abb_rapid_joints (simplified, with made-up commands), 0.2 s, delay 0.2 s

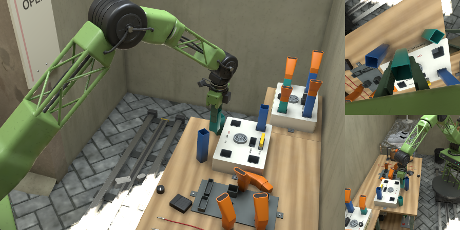R joints -8 45 83 0 53 64, 959 127 152, -1 0 -100, 83 56 -1, 33. Torso joints 563. Base. Camera 239 -874 1049, 38 72 -58, 89 -46 1
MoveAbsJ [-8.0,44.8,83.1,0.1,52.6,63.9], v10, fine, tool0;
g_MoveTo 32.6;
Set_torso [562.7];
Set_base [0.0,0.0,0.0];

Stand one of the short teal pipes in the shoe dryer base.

MoveAbsJ [-2.3,44.2,85.8,-0.1,50.1,48.6], v300, fine, tool0;
g_MoveTo 21.7;
Set_base [0.0,-0.1,0.0];
